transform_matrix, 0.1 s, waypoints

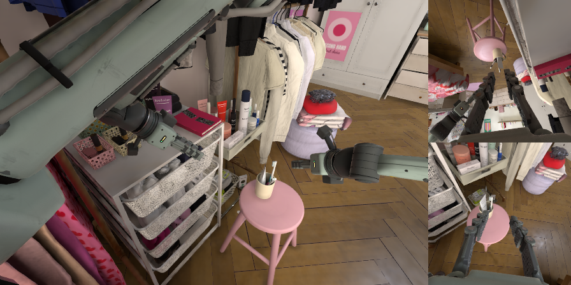R 678 -14 709, 63 33 -70, 46 -89 -1, 50. L 519 283 775, 55 -36 -75, 55 84 0, 24. Head 26 38. Camera 146 38 1151, 71 35 -62, 44 -90 0
right matrix: 0.629 0.460 0.627 0.678 0.318 -0.888 0.331 -0.014 0.710 -0.009 -0.705 0.709; gripper: 0.050
left matrix: -0.632 0.547 0.548 0.519 0.411 0.837 -0.362 0.283 -0.657 -0.004 -0.754 0.775; gripper: 0.024
head: 0.454 0.663

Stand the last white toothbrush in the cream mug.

done
